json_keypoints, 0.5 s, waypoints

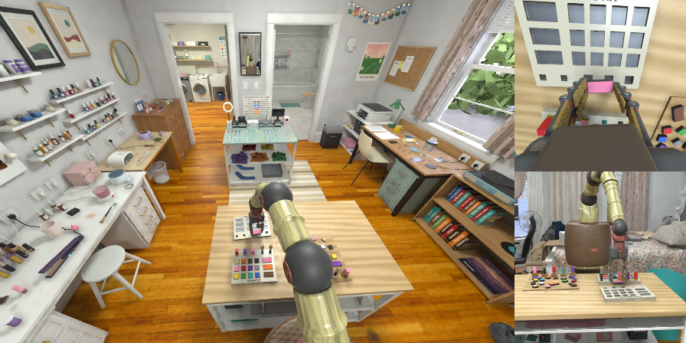R 709 3 66, -2 -1 -100, -4 -100 1, 55. Base. Camera 66 170 1092, 76 -20 -61, -25 -97 0
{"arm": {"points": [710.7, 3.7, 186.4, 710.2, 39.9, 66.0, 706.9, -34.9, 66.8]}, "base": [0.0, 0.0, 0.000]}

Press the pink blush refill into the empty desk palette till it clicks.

{"arm": {"points": [774.4, 96.1, 179.8, 778.0, 128.4, 59.6, 769.4, 62.7, 59.9]}}
